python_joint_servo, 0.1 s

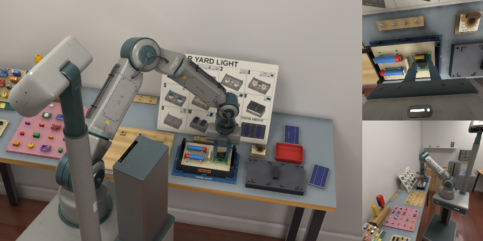R joints 89 49 -42 101 43 48 -80, -191 -457 62, 1 0 -100, -95 -31 -1, 31. Torso joints 551. Base. Camera -643 791 1453, 32 -65 -69, -88 -47 3
arm.servo_j([1.560, 0.855, -0.725, 1.765, 0.753, 0.830, -1.396])
arm.gripper.move(0.031)
torso.move(0.551)
base.move(0.000, 0.000, 0.000)

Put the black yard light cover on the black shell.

arm.servo_j([1.576, 0.829, -0.756, 1.715, 0.710, 0.899, -1.377])
